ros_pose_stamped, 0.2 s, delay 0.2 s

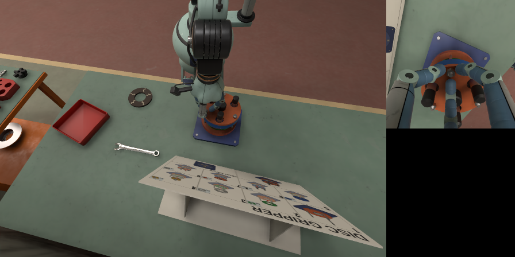R 470 -13 124, 0 0 -100, -95 32 0, 19, tips 0 -17 147, 16 9 147, -15 9 147. Base. Camera 806 -47 614, -48 -2 -88, 1 100 -2
pose: {position: {x: 0.4702, y: -0.0130, z: 0.1241}, orientation: {x: 0.584, y: -0.812, z: 0.000, w: 0.002}}
gripper: {position: 0.0194}
thumb: {thumb_x: 0.0000, thumb_y: -0.0175, thumb_z: 0.1468}
index: {index_x: 0.0156, index_y: 0.0086, index_z: 0.1472}
middle: {middle_x: -0.0153, middle_y: 0.0091, middle_z: 0.1466}
base: {forward: 0.0000, left: 0.0000, turn_left: 0.000}

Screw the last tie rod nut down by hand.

pose: {position: {x: 0.4702, y: -0.0131, z: 0.1221}, orientation: {x: 0.622, y: -0.783, z: 0.001, w: 0.002}}
gripper: {position: 0.0000}
thumb: {thumb_x: 0.0000, thumb_y: -0.0115, thumb_z: 0.1468}
index: {index_x: 0.0096, index_y: 0.0056, index_z: 0.1471}
middle: {middle_x: -0.0091, middle_y: 0.0052, middle_z: 0.1463}
base: {forward: 0.0001, left: -0.0002, turn_left: 0.000}
